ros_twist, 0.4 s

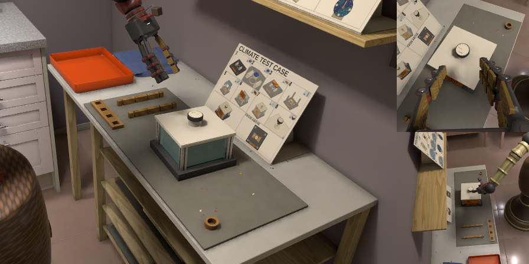R 643 285 283, 33 -53 -78, -85 -53 -1, 65. Camera 86 -856 836, 44 73 -52, 88 -48 7

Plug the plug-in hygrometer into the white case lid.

twist: {linear: {x: -0.005, y: 0.011, z: -0.007}, angular: {x: 0.00, y: 0.00, z: 0.00}}
gripper: {position: 0.065}
